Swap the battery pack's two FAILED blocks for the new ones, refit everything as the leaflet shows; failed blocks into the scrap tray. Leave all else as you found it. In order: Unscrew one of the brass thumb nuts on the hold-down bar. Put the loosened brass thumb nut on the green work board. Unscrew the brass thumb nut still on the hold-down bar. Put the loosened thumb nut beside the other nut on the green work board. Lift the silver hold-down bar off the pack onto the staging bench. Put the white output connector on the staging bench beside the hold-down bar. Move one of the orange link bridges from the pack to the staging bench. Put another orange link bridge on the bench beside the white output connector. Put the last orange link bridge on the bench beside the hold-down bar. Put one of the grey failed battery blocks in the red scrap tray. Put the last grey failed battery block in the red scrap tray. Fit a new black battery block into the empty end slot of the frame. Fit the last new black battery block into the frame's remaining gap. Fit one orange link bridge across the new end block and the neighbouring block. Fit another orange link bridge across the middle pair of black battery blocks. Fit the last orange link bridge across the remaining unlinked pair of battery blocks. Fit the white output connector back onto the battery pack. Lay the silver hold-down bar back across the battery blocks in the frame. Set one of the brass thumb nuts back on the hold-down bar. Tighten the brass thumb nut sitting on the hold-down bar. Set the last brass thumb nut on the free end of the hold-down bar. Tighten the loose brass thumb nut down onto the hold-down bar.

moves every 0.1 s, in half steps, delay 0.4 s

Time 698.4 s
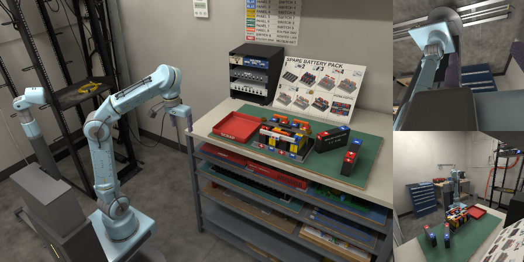C534 R461650485500600500580500440072e390637475

hold
R500498500
R500492500e500492500
R500484500e500482500
R500476500e500474500
R500470500e500468500
R500462500e500462500
R500454500e502460501
R500448500e506460505
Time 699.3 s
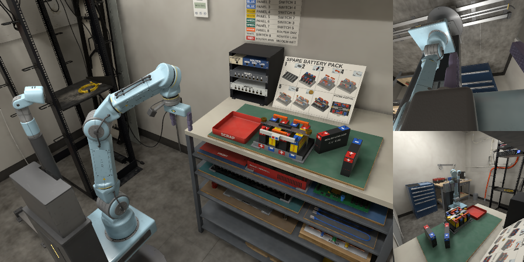C534 R461648485500600500580500440072e390635475

R500452500e506460505
R500458500e501460502
R500462500e499460498
R500460500e500460500
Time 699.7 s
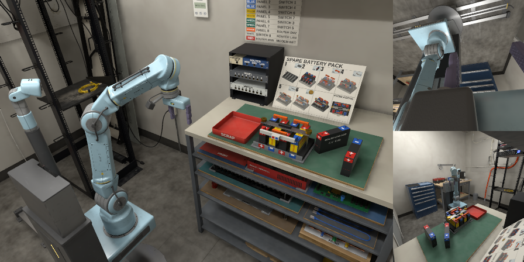C534 R461641485500600500580500440072e391627476

R500458500e500460500
R500460500e500458500
R500460500e500458500
R500460500e499458498
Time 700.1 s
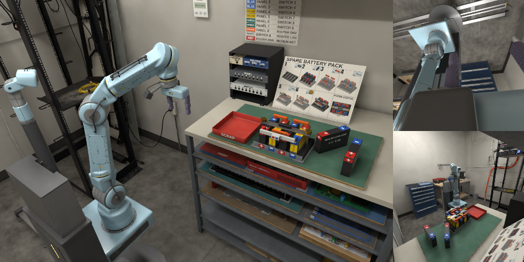C534 R461630485500600500580500440072e391619476

R500460500e500458500
R499460498e500458500
R500458500e501460502
R502458499e502460499
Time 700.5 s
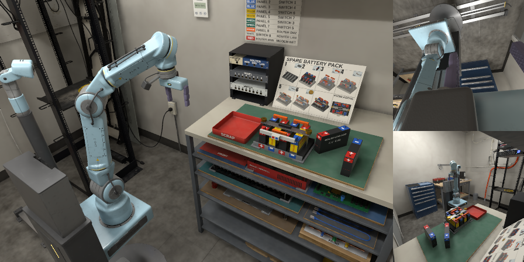C534 R461621485500600501580501440072e391610476

R500460500e499460498
R500462500e498460499
R500460500e500460500
R500460500e500460500
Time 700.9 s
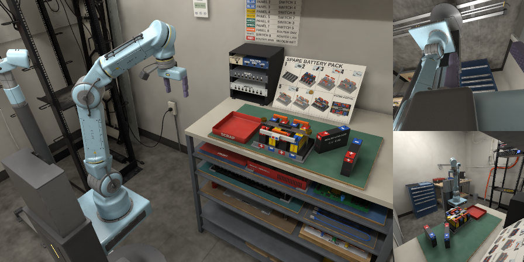C534 R461612485500600500580500440072e391601476

R500462500e498460501
R501460502e500458500
R500458500e500458500
R499458498e500460500
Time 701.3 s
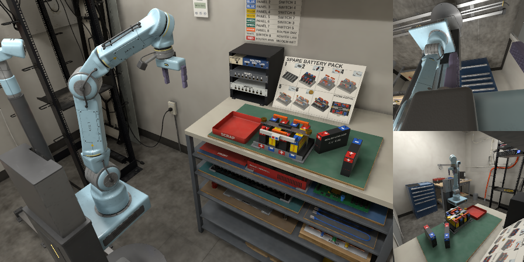C534 R461604485500600501580500440072e391592476

R500460500e500460500
R501458502e500458500
R500458500e500458500
R499458498e500458500
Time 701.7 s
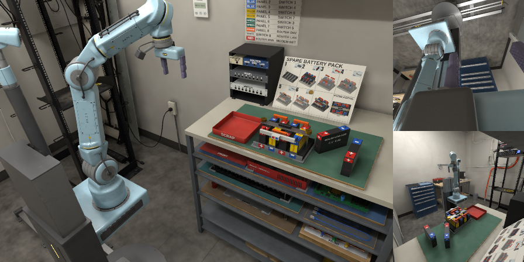C534 R461594485500600500580500440072e391583476

R500460500e500458500
R501460502e500458500
R500462500e499458498
R499466498e496458495
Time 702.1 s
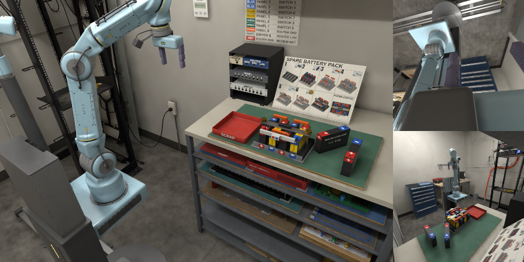C534 R461585485500600500580500440072e391574476

R500472500e494460494
R500480500e497472497
R500488500e500488500
R500496500
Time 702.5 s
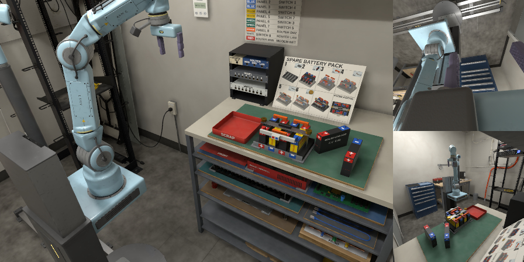C534 R461576485500600500580500440072e391565476

hold
hold
R507508508500512500500
R514522517500526500496
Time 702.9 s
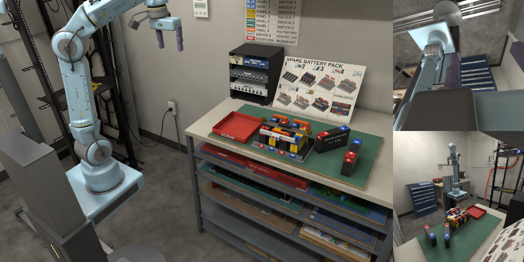C534 R461572485500600501580500440072e390559475

R523536528500542500500
R530546535500556500500
R535552539500564500497
R536558543500568500500
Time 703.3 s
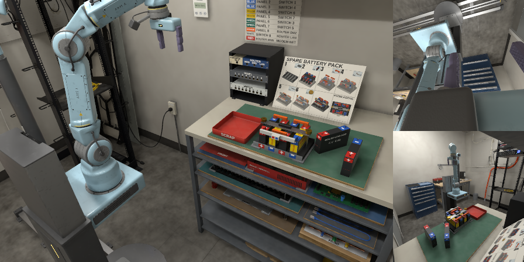C534 R462573486500600500576500435071e391559475

R537558545499570498497
R539560546499574498500e522508545
R542564548500580500500e526512557
R544568554500582500497
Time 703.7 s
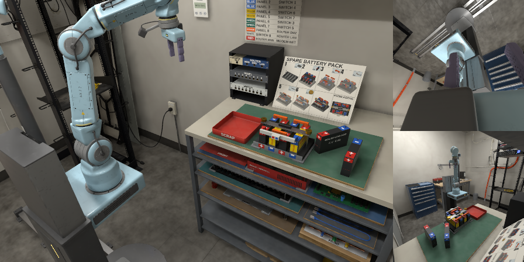C534 R468582493500600500549501413065e393559479

R548572552499586498500
R549576556499590498497
R550580560500594500500
R552580559502598499496
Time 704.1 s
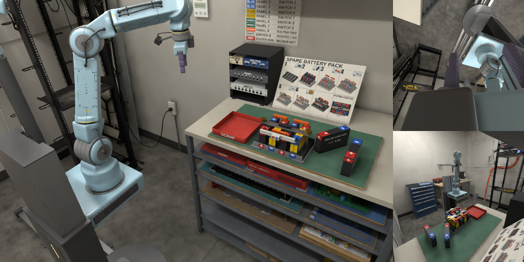C534 R477597505500600500487500401060e398561488

R554582561501600498500e546556597
R553582563499598498497
R554584565500600500500
R552582561502598499497
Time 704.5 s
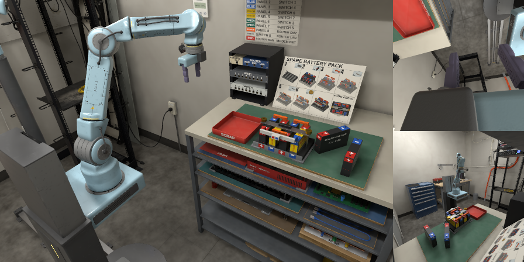C534 R488614517500600500427500432054e407567504

R552582559499598498500
R552582561499598498497
R553584563502598499500
R552584561502598499497
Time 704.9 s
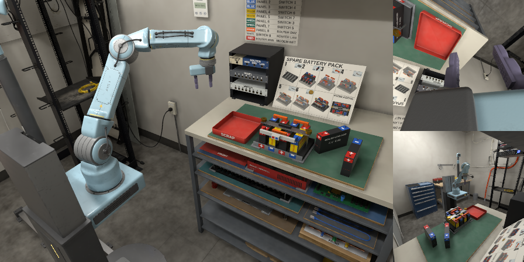C534 R500633531500600500400500501047e417581525

R552582559502598499500
R549580558501594498497e551610530
R548576554501590498500e553608517
R543572552500582500500
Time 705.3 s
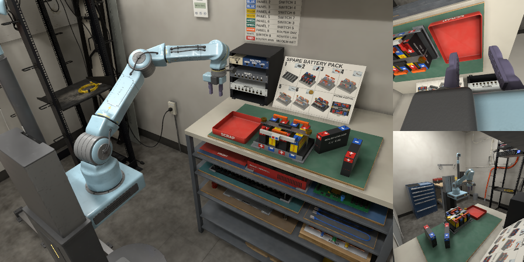C534 R511651545500600500427500568041e428602540

R533554538500562500500
R520532523502540499500
R508512512502520499500
hold
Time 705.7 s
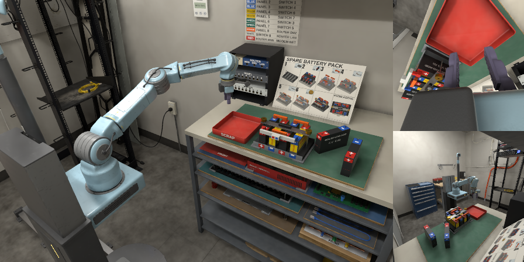C534 R522668557500600499488501599037e440626547

hold
hold
hold
hold
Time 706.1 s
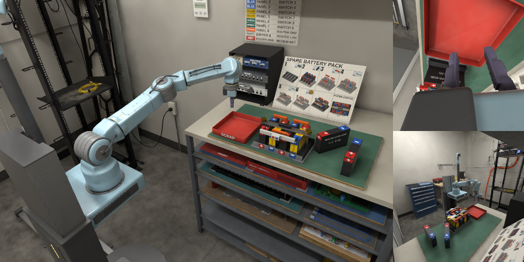C534 R525674562499600500514500599036e447636545

B500498500
B500492500
B500483500
B500473500
B499464500
B499456500
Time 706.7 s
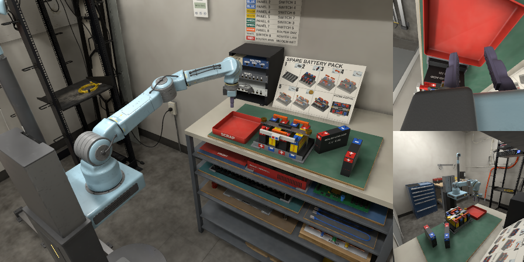C534 R525674562500600500513500599036e447636545

B500449500
B500442500
B499439501
B499436501
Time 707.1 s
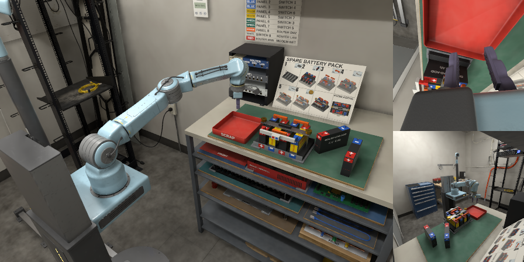C534 R534674555500600500513500599037e455636538

B500434500
B500434500
B499436500
B499438500
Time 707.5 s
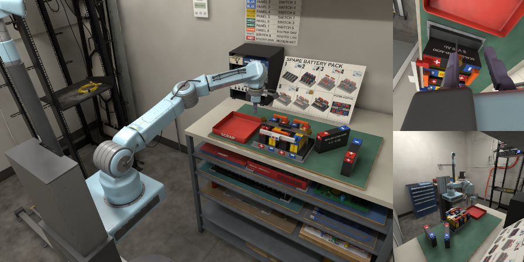C534 R553674541500600500513500599036e475636524

B499442500
B499448500
B500454501
B500462501
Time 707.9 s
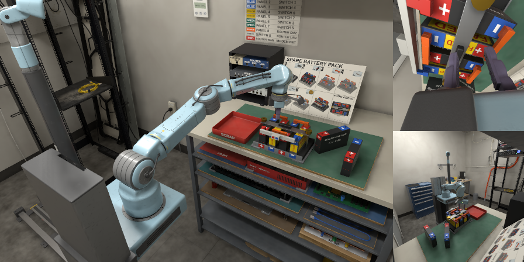C534 R576674524500600500513500599036e497636507

B500471500
B500480500
B499489500
hold
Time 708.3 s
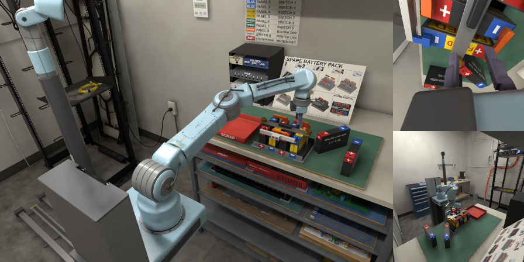C534 R593674511500600500513500599036e516636492

hold
hold
hold
hold
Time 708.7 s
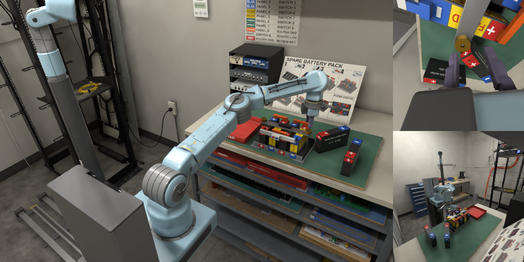C534 R603674503499600500513500599036e524636486

hold
R501508496
R500518492
R499530490
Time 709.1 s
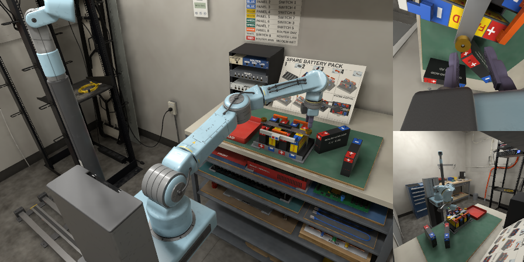C534 R602674504500600500513500599036e524636487

R499538490
R501534496
R501524502
R501512502
R501504502500500500463
